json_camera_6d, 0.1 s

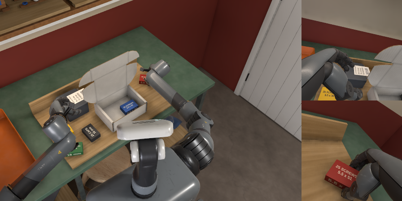R -4 -119 1601, -26 60 75, 10 -76 64, 50, tips 17 11 124, 26 77 125, 6 79 125, -13 40 66. L -331 26 1209, 40 -3 92, 82 47 -34, 59, tips 16 -9 123, 27 -84 125, 6 -85 125, -13 -40 67. Base. Camera 1167, 6 -65 -76
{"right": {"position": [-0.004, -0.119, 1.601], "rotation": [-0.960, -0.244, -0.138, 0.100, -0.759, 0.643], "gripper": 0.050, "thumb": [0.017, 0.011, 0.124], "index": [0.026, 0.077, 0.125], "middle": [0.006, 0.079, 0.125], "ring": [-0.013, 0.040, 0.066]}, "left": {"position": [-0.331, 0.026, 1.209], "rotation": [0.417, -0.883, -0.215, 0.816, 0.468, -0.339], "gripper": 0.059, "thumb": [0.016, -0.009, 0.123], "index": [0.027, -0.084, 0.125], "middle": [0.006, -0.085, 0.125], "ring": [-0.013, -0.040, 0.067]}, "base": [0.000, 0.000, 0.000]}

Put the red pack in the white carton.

{"right": {"position": [-0.005, -0.117, 1.602], "rotation": [-0.960, -0.247, -0.136, 0.101, -0.753, 0.650], "gripper": 0.032, "thumb": [0.018, 0.026, 0.122], "index": [0.025, 0.069, 0.123], "middle": [0.006, 0.071, 0.123], "ring": [-0.013, 0.040, 0.064]}, "left": {"position": [-0.330, 0.026, 1.209], "rotation": [0.417, -0.883, -0.215, 0.816, 0.468, -0.340], "gripper": 0.060, "thumb": [0.017, -0.008, 0.123], "index": [0.027, -0.084, 0.125], "middle": [0.006, -0.085, 0.125], "ring": [-0.013, -0.040, 0.067]}, "base": [0.000, 0.000, 0.000]}
